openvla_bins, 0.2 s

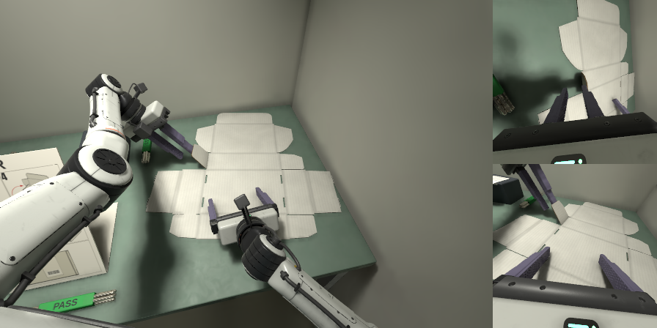R -30 95 656, -23 -26 94, 96 -21 18, 124. L -190 -39 728, 57 52 64, 82 -37 -43, 35. Base. Head 10 50. Camera 582, 0 -65 -76

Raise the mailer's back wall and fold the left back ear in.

128 128 128 128 128 128 247 110 129 129 128 129 127 71 128 128 128 128 128
